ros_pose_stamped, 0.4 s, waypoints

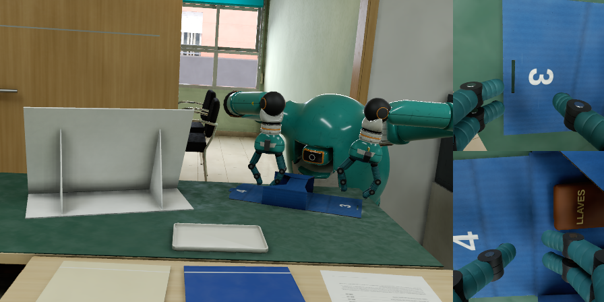R 565 81 44, 0 0 -100, -40 92 0, 24, tips 0 -21 146, 12 20 147, -12 21 147. L 456 318 54, 5 -13 -99, 40 -91 14, 45, tips 0 32 146, 12 -31 147, -12 -30 146. Base. Camera 1769 898 447, -76 -62 -21, -64 77 6
right_pose: {position: {x: 0.5647, y: 0.0808, z: 0.0442}, orientation: {x: -0.206, y: 0.979, z: 0.000, w: 0.002}}
right_gripper: {position: 0.0239}
right_thumb: {thumb_x: 0.0000, thumb_y: -0.0206, thumb_z: 0.1455}
right_index: {index_x: 0.0115, index_y: 0.0203, index_z: 0.1470}
right_middle: {middle_x: -0.0115, middle_y: 0.0205, middle_z: 0.1470}
left_pose: {position: {x: 0.4561, y: 0.3175, z: 0.0539}, orientation: {x: 0.976, y: 0.206, z: 0.013, w: 0.069}}
left_gripper: {position: 0.0448}
left_thumb: {thumb_x: 0.0000, thumb_y: 0.0315, thumb_z: 0.1455}
left_index: {index_x: 0.0115, index_y: -0.0305, index_z: 0.1465}
left_middle: {middle_x: -0.0115, middle_y: -0.0302, middle_z: 0.1465}
base: {forward: 0.0000, left: 0.0000, turn_left: 0.000}

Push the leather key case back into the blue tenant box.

right_pose: {position: {x: 0.5666, y: 0.0804, z: 0.0144}, orientation: {x: -0.208, y: 0.978, z: 0.001, w: 0.004}}
right_gripper: {position: 0.0234}
right_thumb: {thumb_x: 0.0000, thumb_y: -0.0209, thumb_z: 0.1456}
right_index: {index_x: 0.0115, index_y: 0.0203, index_z: 0.1471}
right_middle: {middle_x: -0.0115, middle_y: 0.0205, middle_z: 0.1471}
left_pose: {position: {x: 0.4562, y: 0.3176, z: 0.0538}, orientation: {x: 0.976, y: 0.206, z: 0.012, w: 0.069}}
left_gripper: {position: 0.0449}
left_thumb: {thumb_x: 0.0000, thumb_y: 0.0319, thumb_z: 0.1460}
left_index: {index_x: 0.0115, index_y: -0.0290, index_z: 0.1467}
left_middle: {middle_x: -0.0115, middle_y: -0.0307, middle_z: 0.1463}
base: {forward: 0.0005, left: -0.0005, turn_left: 0.000}
